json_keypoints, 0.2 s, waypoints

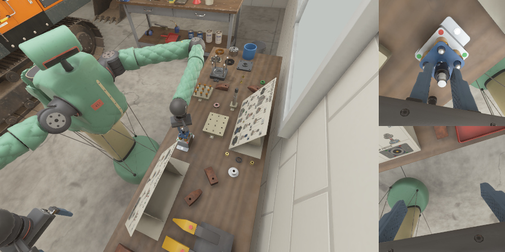R 507 -580 359, 0 0 -100, 0 -100 0, 110. L 646 54 146, 0 0 -100, -84 -55 0, 28. Base. Camera 968 -386 984, -30 48 -83, 90 42 -8
{"right": {"points": [507.0, -580.4, 478.8, 506.7, -515.0, 359.1, 506.6, -645.0, 358.6]}, "left": {"points": [646.9, 54.0, 266.4, 626.5, 40.7, 146.4, 666.5, 66.8, 146.3]}, "base": [0.0, 0.0, 0.000]}

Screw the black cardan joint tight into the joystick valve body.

{"right": {"points": [507.1, -580.1, 479.0, 506.7, -514.7, 359.2, 506.6, -644.7, 358.8]}, "left": {"points": [647.3, 54.4, 267.0, 635.2, 33.3, 147.1, 658.6, 74.9, 147.0]}}
